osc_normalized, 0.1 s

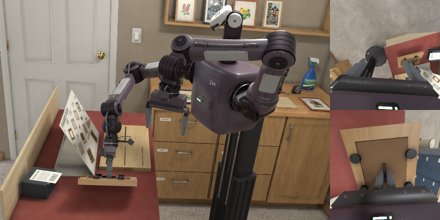R 498 -121 105, 21 47 -86, 36 78 52, 9. L 424 182 469, 0 0 -100, 70 -71 0, 110. Base. Camera 985 1108 1020, -47 -78 -41, -88 47 9

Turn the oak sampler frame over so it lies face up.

[0.010, 0.025, 0.016, 0.114, -0.055, 0.001, 0.99, 0.000, 0.000, 0.000, 0.000, 0.000, 0.000, -1.00, 0.000, 0.000, 0.000]
